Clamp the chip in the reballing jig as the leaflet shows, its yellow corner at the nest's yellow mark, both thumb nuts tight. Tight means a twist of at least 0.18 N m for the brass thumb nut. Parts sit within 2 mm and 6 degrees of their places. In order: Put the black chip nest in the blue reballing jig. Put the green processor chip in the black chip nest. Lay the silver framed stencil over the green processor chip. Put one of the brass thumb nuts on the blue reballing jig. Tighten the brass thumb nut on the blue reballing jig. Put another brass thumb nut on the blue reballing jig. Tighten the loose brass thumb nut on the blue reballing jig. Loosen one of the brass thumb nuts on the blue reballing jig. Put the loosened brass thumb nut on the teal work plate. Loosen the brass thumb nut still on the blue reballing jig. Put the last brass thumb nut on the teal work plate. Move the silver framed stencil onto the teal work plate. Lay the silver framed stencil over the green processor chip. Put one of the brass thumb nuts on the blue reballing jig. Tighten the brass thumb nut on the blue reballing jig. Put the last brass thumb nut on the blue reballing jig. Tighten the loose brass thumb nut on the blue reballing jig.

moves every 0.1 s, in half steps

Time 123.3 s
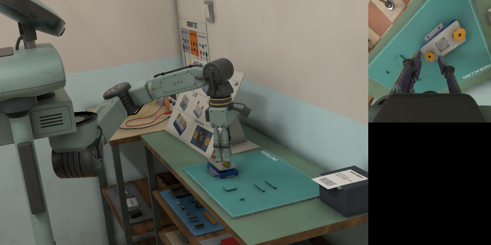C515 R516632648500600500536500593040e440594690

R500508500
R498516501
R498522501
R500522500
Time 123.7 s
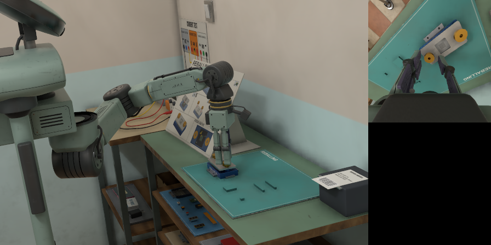C515 R516634648500600500536500593040e440595691

R500516500
R500510500
hold
hold
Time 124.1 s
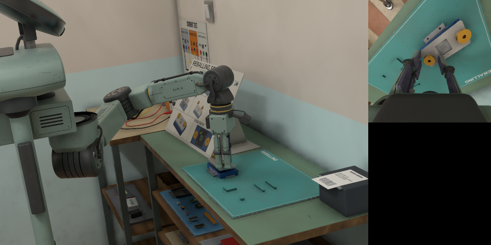C515 R516637648500600500536500593040e440597691

R500500500500500500474
hold
hold
hold
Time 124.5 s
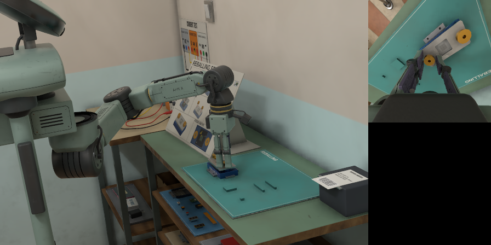C515 R516637648500600500536500593025e440597691

hold
hold
hold
hold
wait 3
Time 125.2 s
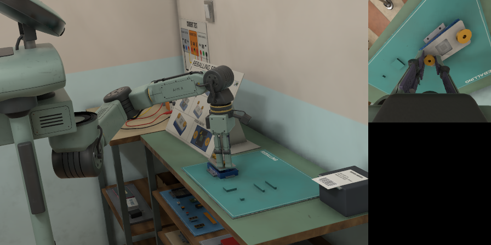C515 R516637648500600500536500593024e440597691

R500500500500484500500
R500500500500468500500e497490499
R500500500500452500500
R500500500500440500500e495482499
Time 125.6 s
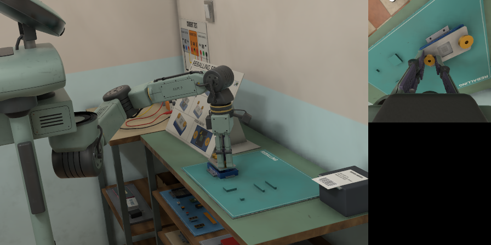C515 R516637648500600500521500598024e439596691

R500500500500428500500
R500500500500418500500e492478498
R500500500500406500500
R500500500500400500500e491472496
